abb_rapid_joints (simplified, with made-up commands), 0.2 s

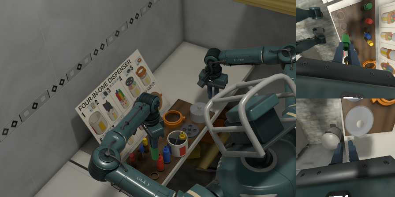R joints 114 48 -125 84 -72 76 -84, 519 -322 115, -1 0 -100, 92 39 -1, 16. L joints 112 24 -104 96 109 -84 145, 448 66 184, 0 0 -100, 97 -23 0, 14. Torso joints 337. Base. Camera -467 706 1450, 60 -42 -68, -64 -76 -9
T_ROB_R: MoveAbsJ [114.2,47.8,-125.3,84.1,-71.6,75.9,-84.0], v10, fine, tool0;
T_ROB_R: g_MoveTo 15.6;
T_ROB_L: MoveAbsJ [112.0,24.0,-103.6,96.1,109.5,-84.1,145.5], v10, fine, tool0;
T_ROB_L: g_MoveTo 13.9;
Set_torso [336.9];
Set_base [0.0,0.0,0.0];

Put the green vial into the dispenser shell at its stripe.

T_ROB_R: MoveAbsJ [114.3,47.8,-125.3,84.1,-71.6,75.9,-84.0], v10, fine, tool0;
T_ROB_L: MoveAbsJ [111.5,14.3,-102.3,85.7,111.2,-85.4,145.0], v300, fine, tool0;
T_ROB_L: g_MoveTo 11.1;
